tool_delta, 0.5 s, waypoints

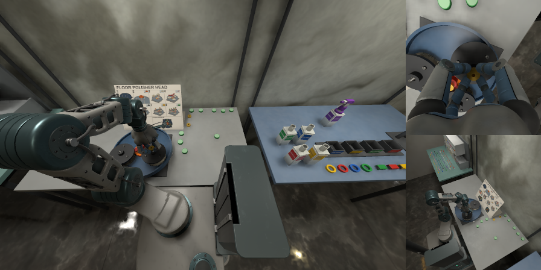R -267 595 384, 0 100 -1, -40 -1 -92, 22, tips 0 -20 157, 20 0 157, 0 21 157, -21 0 157. Base. Head -90 52. Camera 743, 0 79 62, 100 0 0

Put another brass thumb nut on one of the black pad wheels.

R497501502500500500485t500524486i466500478m500464476r534500478 B500500500 E501500
